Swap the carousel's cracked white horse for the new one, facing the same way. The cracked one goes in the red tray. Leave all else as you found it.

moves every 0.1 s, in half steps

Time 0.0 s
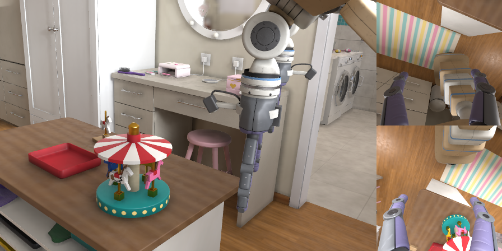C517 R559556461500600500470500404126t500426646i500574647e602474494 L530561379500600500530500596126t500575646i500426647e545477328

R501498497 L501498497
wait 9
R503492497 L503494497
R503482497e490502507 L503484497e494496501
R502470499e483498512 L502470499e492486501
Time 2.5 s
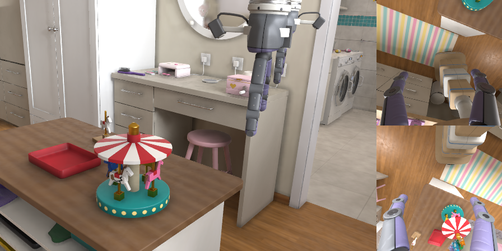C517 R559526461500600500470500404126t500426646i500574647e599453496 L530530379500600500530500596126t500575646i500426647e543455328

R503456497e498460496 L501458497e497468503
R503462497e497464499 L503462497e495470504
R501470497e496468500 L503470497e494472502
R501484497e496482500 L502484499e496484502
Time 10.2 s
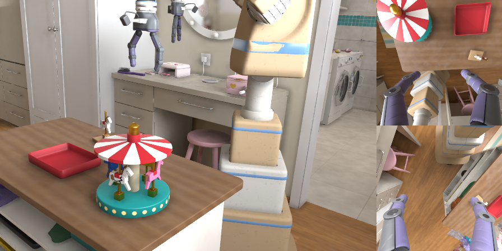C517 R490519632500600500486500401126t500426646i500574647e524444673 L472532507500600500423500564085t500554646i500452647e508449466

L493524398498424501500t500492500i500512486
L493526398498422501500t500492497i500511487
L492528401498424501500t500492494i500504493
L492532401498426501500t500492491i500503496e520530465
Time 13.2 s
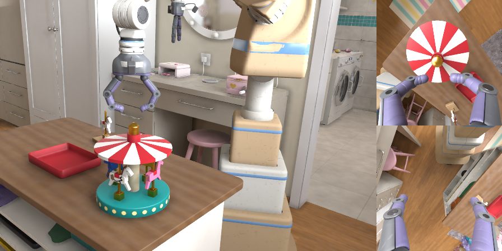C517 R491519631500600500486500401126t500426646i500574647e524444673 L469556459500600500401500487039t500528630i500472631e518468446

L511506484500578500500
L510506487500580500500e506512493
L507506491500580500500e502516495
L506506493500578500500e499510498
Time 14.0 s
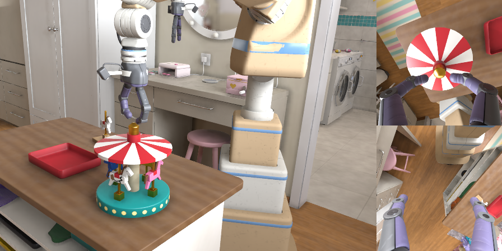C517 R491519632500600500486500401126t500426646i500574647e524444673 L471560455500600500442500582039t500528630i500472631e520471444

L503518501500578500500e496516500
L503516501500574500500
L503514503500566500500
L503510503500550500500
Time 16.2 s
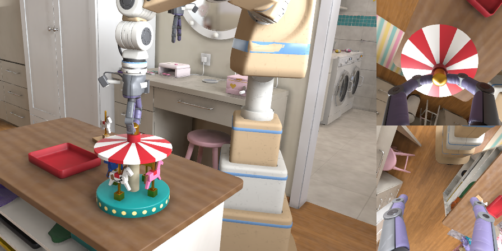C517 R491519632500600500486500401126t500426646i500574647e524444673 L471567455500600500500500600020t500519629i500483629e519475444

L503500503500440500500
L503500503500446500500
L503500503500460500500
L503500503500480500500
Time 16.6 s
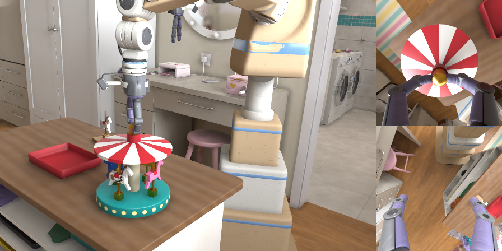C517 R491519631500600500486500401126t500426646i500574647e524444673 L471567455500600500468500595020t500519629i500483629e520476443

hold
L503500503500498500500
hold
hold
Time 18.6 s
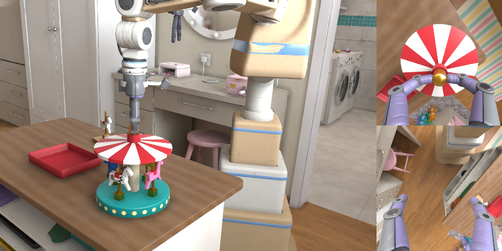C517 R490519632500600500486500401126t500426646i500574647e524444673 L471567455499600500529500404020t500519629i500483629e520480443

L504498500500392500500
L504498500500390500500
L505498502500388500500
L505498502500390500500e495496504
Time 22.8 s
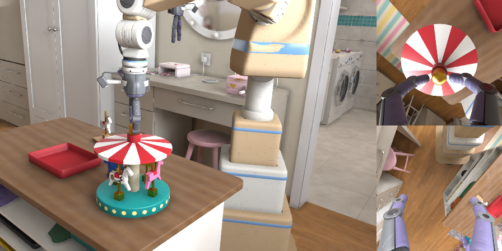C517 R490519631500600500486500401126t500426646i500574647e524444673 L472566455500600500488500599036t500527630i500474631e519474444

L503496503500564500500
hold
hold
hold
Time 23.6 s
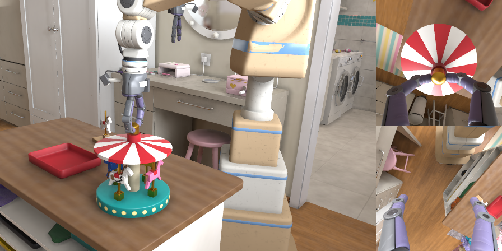C517 R491519632500600500486500401126t500426646i500574647e524444673 L472566455500600500517500599023t500520631i500480632e519474444

Lt500494494i500515490
Lt500488491i500523484
L503496503500474500500i500521487
L502496504501430502500t500485493i500523487
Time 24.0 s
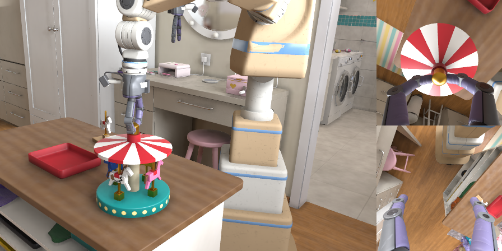C517 R490519631500600500486500401126t500426646i500574647e524444673 L472567455500600500502500600020t500519628i500482629e519474444

L502496504501400502500
L503496503498392501500
L503496501499388498500
L503498501500390500500e496502502
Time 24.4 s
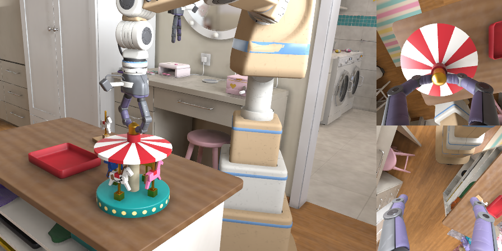C517 R490519632500600500486500401126t500426646i500574647e524444673 L472567455500600500429500570020t500518629i500482629e520476443

L503498501500388500500
L504496500500386500500
L504496498500390500500
L504498498500390500500
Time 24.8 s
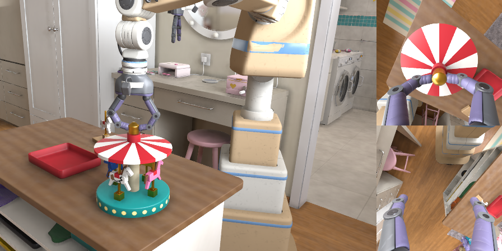C517 R490519632500600500486500401126t500426646i500574647e524444673 L471567455500600500400500495020t500519629i500482630e520478443

L506498499500386500500
L506498499500388500500e495500504
L506498499499388498500
L506498499499388498500
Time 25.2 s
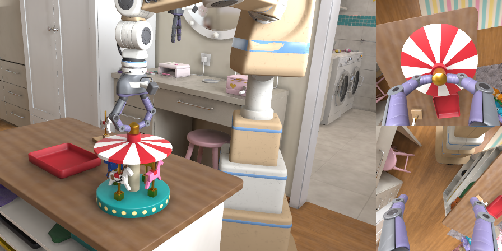C517 R490519632500600500486500401126t500426646i500574647e524443673 L471567455500600500436500423020t500519629i500482630e520478443

L509498501500386500500
L509498501500386500500
L509498501500390500500
L508498503500388500500
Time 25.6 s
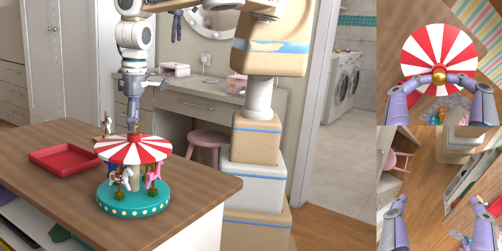C517 R490519631500600500486500401126t500426646i500574647e524443673 L471567455499600500515500401020t500519629i500482630e520480443

L508498503500388500500e497498503
L508498503500388500500
L508496503500390500500e496498502
L508498503502386499500
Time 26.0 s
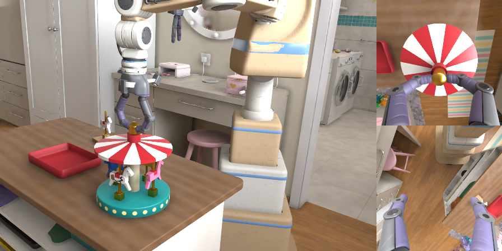C517 R490519631500600500486500401126t500426646i500574647e524444673 L471567454500600500584500446020t500518629i500482630e520480443

L507498506500388500500
L507496506500390500500e497496503
L505498507501390502500e497492503
L505498507501390502500
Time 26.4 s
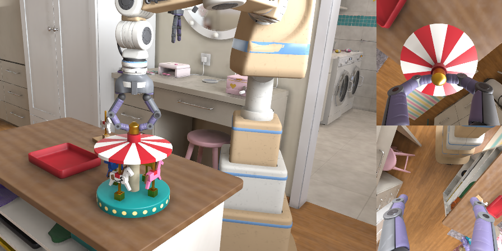C517 R490519631500600500486500401126t500426646i500574647e524444673 L472567454500600500599500514020t500518629i500482630e520479443

L504496505500412500500
L502498506500458500500
L502498506
hold
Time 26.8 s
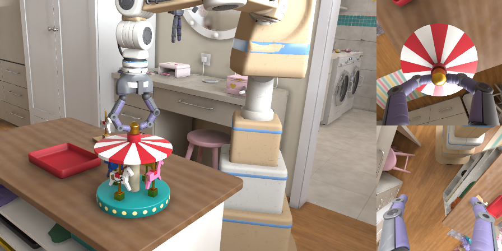C517 R491519631500600500486500401126t500426646i500574647e524444673 L472567454500600500585500552020t500518629i500482630e520480442

L502498506500500500500
hold
hold
L502498506500504500500t500493496i500513494
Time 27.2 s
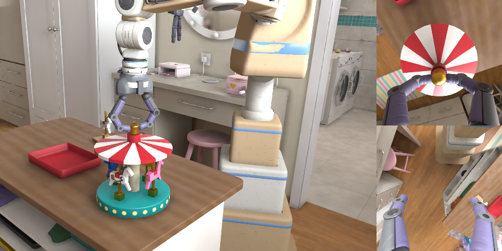C517 R491519631500600500486500401126t500426646i500574647e524444673 L472567454500600500585500553020t500518629i500482630e520480442

L502498506500506500500t500499500i500501500
L502498506500506500500t500502500i500499500
L502496506500514500500t500504500i500497500
L502496504500552500500t500508500i500494500
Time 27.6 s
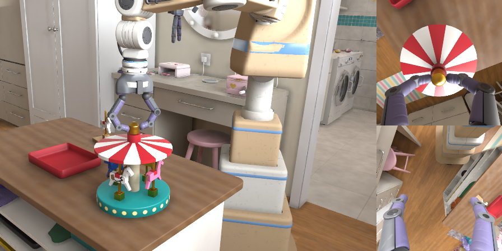C517 R490519632500600500486500401126t500426646i500574647e524444673 L472567455500600500590500544026t500521629i500478630e520480442

L503494501498590501500t500508501i500494500
L503492501498608501500t500504501
L503494501500612500500i500498500e496490502
L501496502500614500500
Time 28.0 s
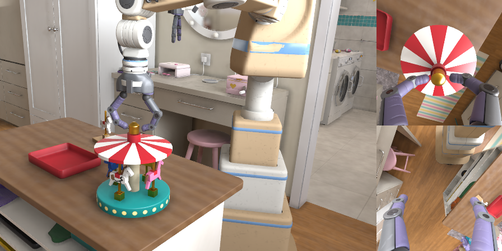C517 R491519632500600500486500401126t500426646i500574647e524444673 L472566455500600500594500467037t500527630i500473631e520479442

L501496502500610500500
L503496503500612500500
L503496503500612500500e495488504
L503496501500612500500
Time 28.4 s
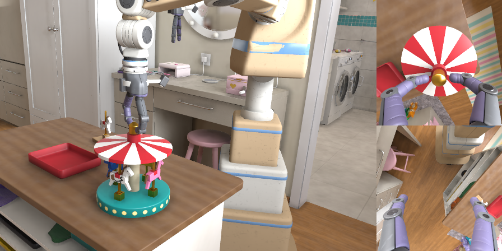C517 R491519631500600500486500401126t500426646i500574647e524444673 L472566455500600500539500408036t500527630i500473631e520478443

L501496502500610500500
L503498503498612501500
L503496503498610501500
L503496501500612500500
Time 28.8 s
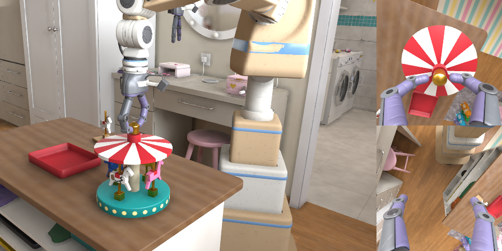C517 R491519631500600500486500401126t500426646i500574647e524444673 L472566455500600500459500409036t500527630i500473631e520477443

L503496501500612500500e491488508
L503496501500610500500
L503496501500612500500
L503496503500610500500
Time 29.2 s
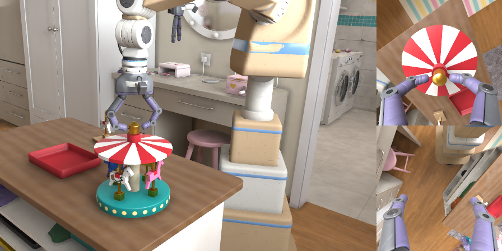C517 R490519632500600500486500401126t500426646i500574647e524444673 L472566455500600500405500469036t500527630i500473631e520475443

L503496503498610501500
L503496501498612501500
L503496501500610500500e494510502
L503496501500612500500
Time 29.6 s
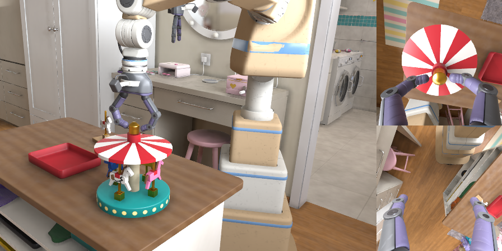C517 R490519632500600500486500401126t500426646i500574647e524444673 L472566455500600500413500549036t500527630i500473631e520475443

L503498501500612500500
L503496501500612500500
L503496501500612500500
L503496503500610500500
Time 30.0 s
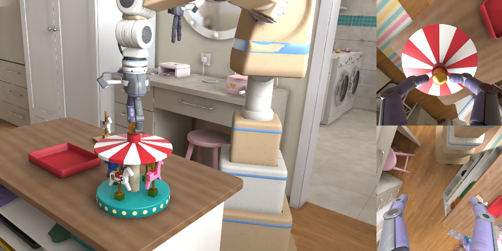C517 R491519632500600500486500401126t500426646i500574647e524444673 L472566455500600500477500597036t500527630i500473631e520475443

L502496504500604500500
L503496501500566500500
L503496501500524500500
hold
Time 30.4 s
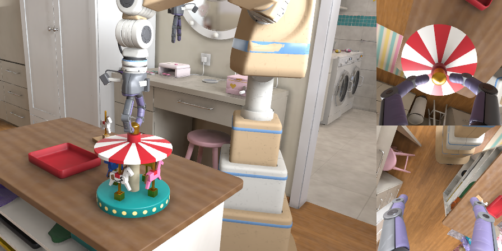C517 R491519631500600500486500401126t500426646i500574647e524444673 L472566455500600500517500598036t500527630i500473631e519474444

hold
Lt500493500i500506500
Lt500488500i500512500
Li500512500
Lt500499498i500505497
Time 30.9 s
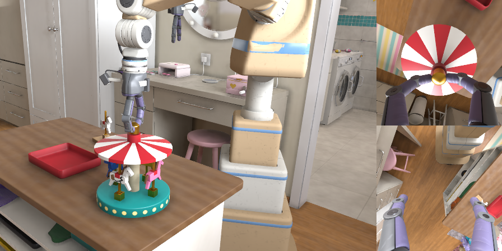C517 R491519632500600500486500401126t500426646i500574647e524444673 L472566455500600500517500599022t500519631i500480631e519474444

Lt500494495i500512492
Lt500488491i500520486
L503496501501492502500t500487492i500520487
L503498501501454502500t500485492i500522487
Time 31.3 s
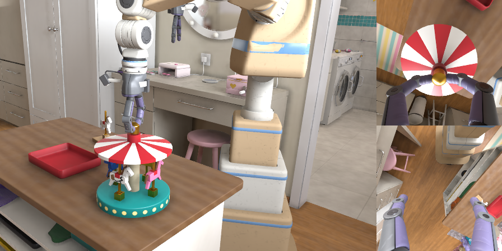C517 R490519631500600500486500401126t500426646i500574647e524444673 L472567455500600500515500599020t500519629i500482629e520475443

L503498501500412500500i500522488
L503498501500392500500
L503498501500386500500
L503498501500388500500
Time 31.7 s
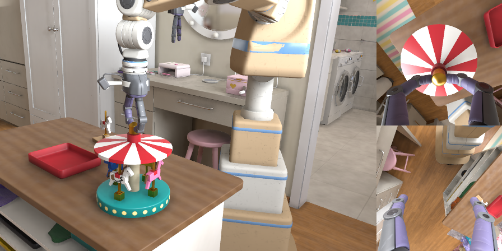C517 R491519632500600500486500401126t500426646i500574647e524444673 L471567455500600500445500583020t500518629i500482629e520477443

L503498501500390500500
L504498500500388500500
L504498500500388500500e495502504
L504498500499386498500
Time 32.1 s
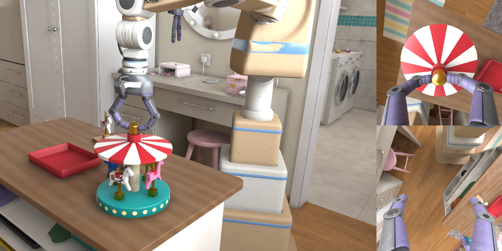C517 R490519632500600500486500401126t500426646i500574647e524444673 L471567455500600500401500516020t500518629i500482629e520478443

L504498500500386500500
L504498500500388500500
L504498500500388500500
L504498500500388500500
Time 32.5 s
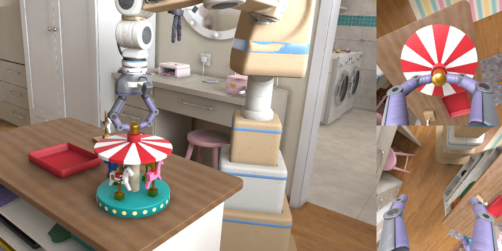C517 R490519631500600500486500401126t500426646i500574647e524444673 L471567455500600500423500437020t500518629i500482629e520479443

L505498502500388500500e496502502
L505498502500388500500
L505498502500386500500
Re498502496 L505498502500390500500e495494504
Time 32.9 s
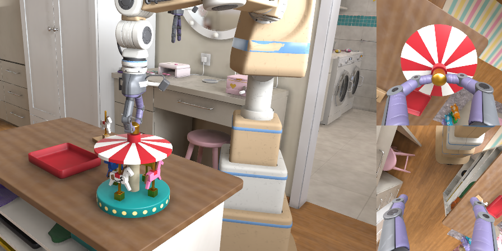C517 R490519631500600500486500401126t500426646i500574647e524443673 L471567455500600500495500400020t500518629i500482629e520480442

L505498502500388500500
L505498502500388500500
L505498502500386500500
L505498502500390500500e496496502
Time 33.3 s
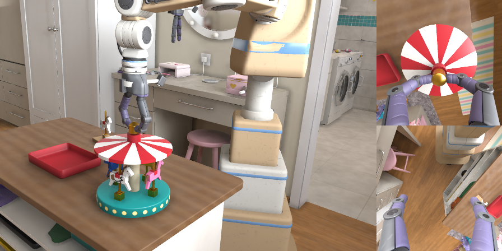C517 R491519631500600500486500401126t500426646i500574647e524444673 L471567455500600499570500429020t500518629i500482629e520480443

L505498502501386502500
L503498503501390502500
L503498503500388500500e494500502
L503498503500388500500
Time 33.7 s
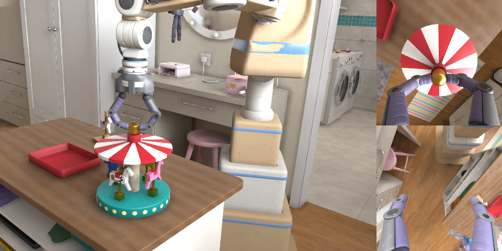C517 R491519631500600500486500401126t500426646i500574647e524444673 L471567455500600500600500504020t500518629i500482629e520480442

L503498503500394500500
L503498503500434500500
hold
hold
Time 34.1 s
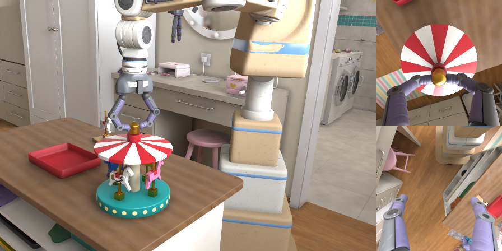C517 R490519632500600500486500401126t500426646i500574647e524444673 L472567455500600499585500552020t500518629i500482629e520481443

hold
L503498503501502502500t500493497i500512495
L503498503501504502500t500501500i500501500
L503498503500506500500t500502500i500499500
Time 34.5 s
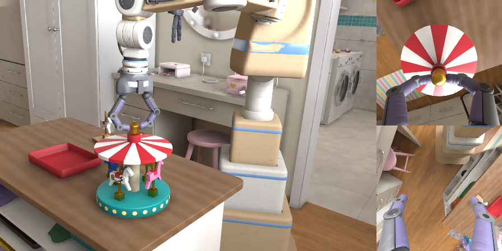C517 R491519631500600500486500401126t500426646i500574647e524444673 L472566455500600500586500552022t500519629i500480630e521481442

L503498503500514500500t500504500i500497500
L503496503500550500500t500507501i500495500e495488504
L503492503500590500500i500494501
L502492504500608500500i500495501
